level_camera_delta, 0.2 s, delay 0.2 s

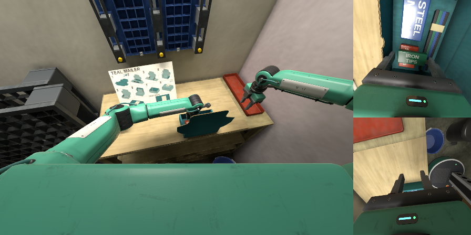R 409 560 449, 0 100 1, 20 1 -98, 45. L 108 697 406, 5 100 1, 18 0 -98, 92. Base. Head 0 57. Camera 757, 0 84 54, 100 0 0

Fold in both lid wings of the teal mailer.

R430472464501493500500 L473420497500501502497 B500500500
